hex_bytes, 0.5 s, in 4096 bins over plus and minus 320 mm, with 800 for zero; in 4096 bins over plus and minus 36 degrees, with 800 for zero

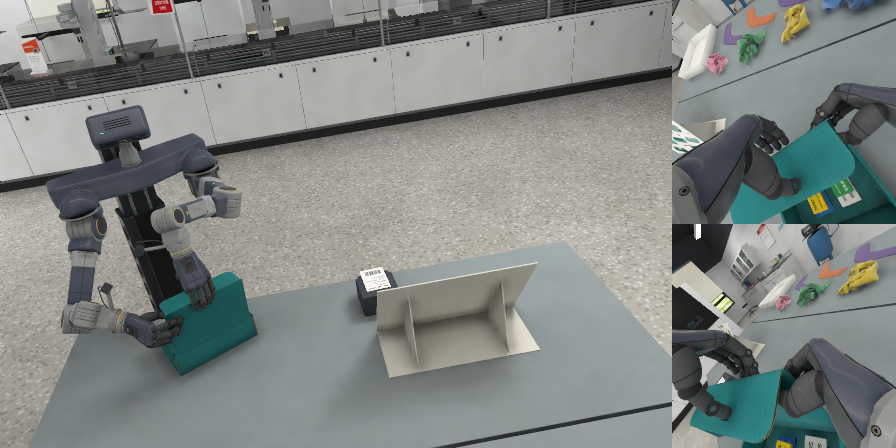R -561 928 1186, 80 30 52, 51 13 -85, 2, tips 17 29 123, 21 46 124, 4 47 124, -11 48 120, -27 51 108. L -522 894 1232, -16 96 23, -55 -28 78, 52, tips 14 -10 125, 21 -77 125, 4 -76 125, -12 -77 122, -27 -80 109. Base. Camera 1932, -7 50 86, 99 14 0

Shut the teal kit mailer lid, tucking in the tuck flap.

8107FF7F8800800800FFF7F379184080884482A7FE81E81480080B80A8008008008047FD8057EB7FF7FE8118037DE7FF800800800800800800800800800800800800800800800
